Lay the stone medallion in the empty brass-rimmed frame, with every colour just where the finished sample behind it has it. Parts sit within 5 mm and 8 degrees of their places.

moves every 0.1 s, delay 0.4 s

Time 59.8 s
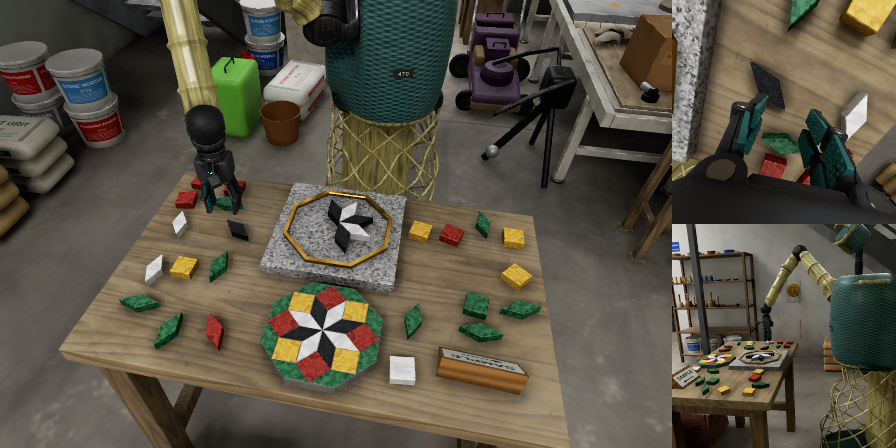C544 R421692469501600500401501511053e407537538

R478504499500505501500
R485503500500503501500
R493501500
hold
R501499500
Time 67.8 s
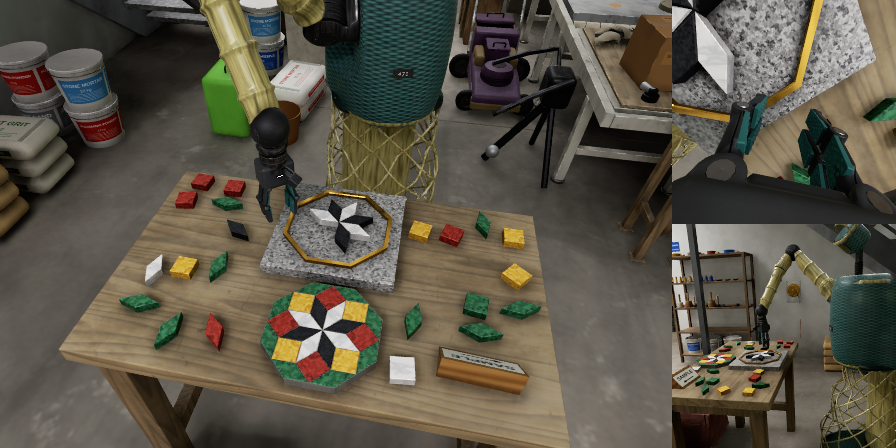C544 R457691464500600500412500453053e420537524

R478505498500501501500e491506503
R486504499500501501500
R493502499
hold
hold
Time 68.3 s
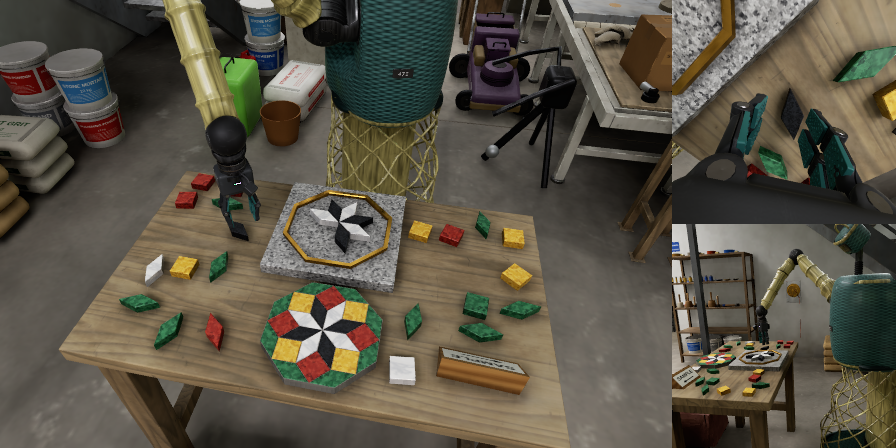C544 R434695462500600501409501460053e406543531

hold
hold
hold
R500504501500501500500
R500509502
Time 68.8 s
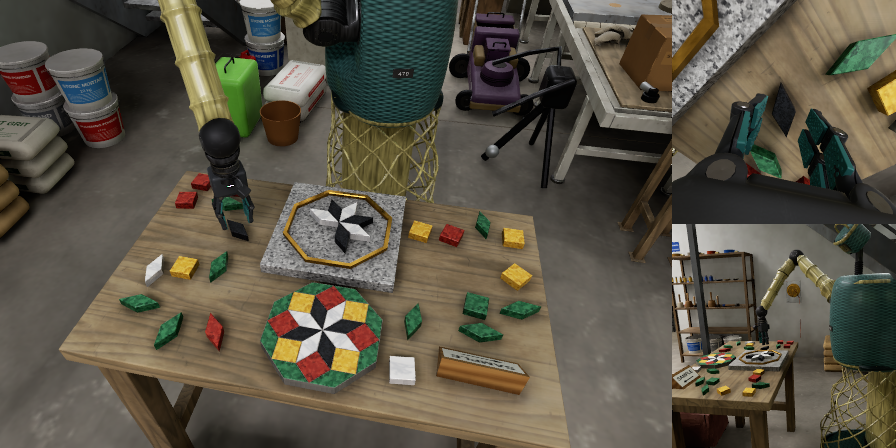C544 R432696462500600501408500460053e405544531

R501512501
R501513501
R500512501
R500509501
R501505500
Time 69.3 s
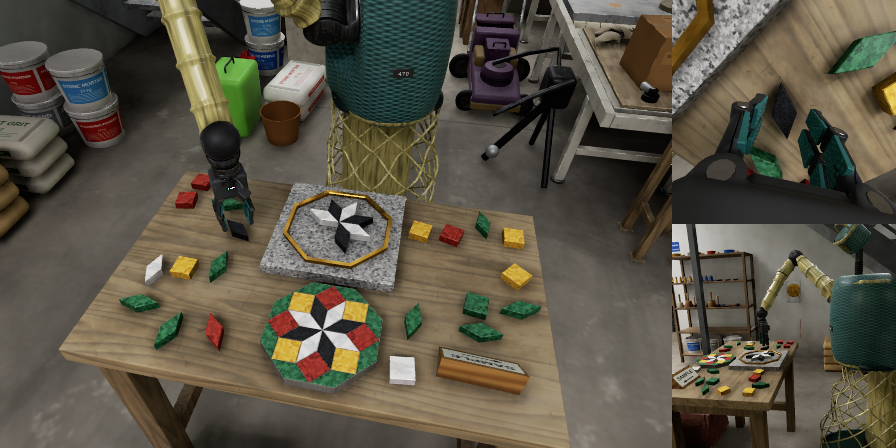C544 R432699462500600501408500461053e405545530

hold
hold
R500500500500500500471
hold
hold
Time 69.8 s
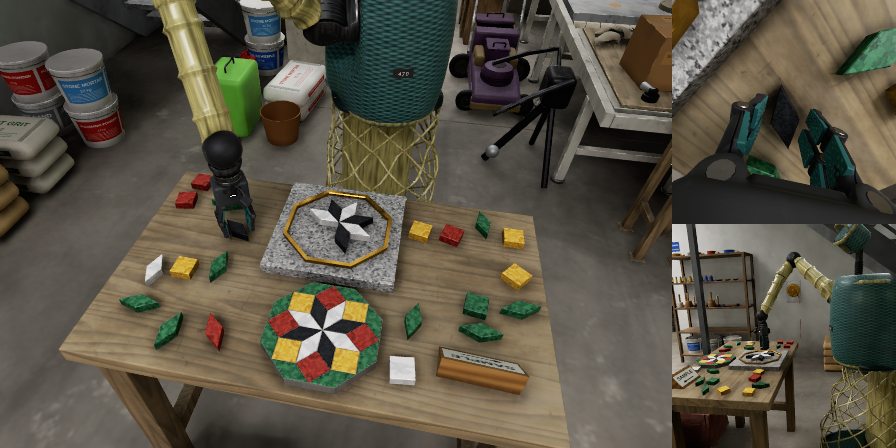C544 R432704462500600501408500461053e406548526

hold
R501499501
hold
hold
R504490500500499500500
